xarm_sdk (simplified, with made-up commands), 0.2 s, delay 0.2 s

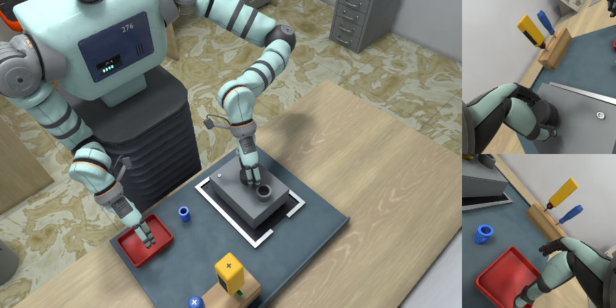R 407 -213 104, 0 0 -100, 100 0 0, 81, tips 13 -10 103, 18 89 104, 3 90 105. L 485 81 132, -1 1 -100, -93 36 1, 47, tips 14 -10 105, 18 -70 106, 3 -69 106. Base. Camera 864 -262 877, -49 37 -79, 66 75 -5
right.set_servo_cartesian([406.6, -213.5, 103.7, -179.7, 0.0, 90.1])
right.set_gripper_position(850)
right.move_thumb(12.6, -10.3, 103.3)
right.move_index(17.8, 89.0, 104.3)
right.move_middle(3.4, 89.6, 105.3)
left.set_servo_cartesian([484.9, 80.7, 131.5, 179.5, 0.2, -111.2])
left.set_gripper_position(495)
left.move_thumb(13.7, -9.9, 104.8)
left.move_index(18.3, -69.8, 105.9)
left.move_middle(2.7, -69.1, 105.8)
base.move(0.0, 0.0, 0.0)

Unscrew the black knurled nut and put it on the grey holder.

right.set_servo_cartesian([406.8, -214.3, 103.4, -179.7, -0.1, 90.0])
left.set_servo_cartesian([485.4, 80.3, 132.0, 179.4, 0.0, -162.5])
left.set_gripper_position(533)
left.move_thumb(13.0, -8.1, 104.7)
left.move_index(17.3, -71.8, 104.9)
left.move_middle(3.0, -71.7, 105.7)
base.move(0.3, -0.2, 0.0)
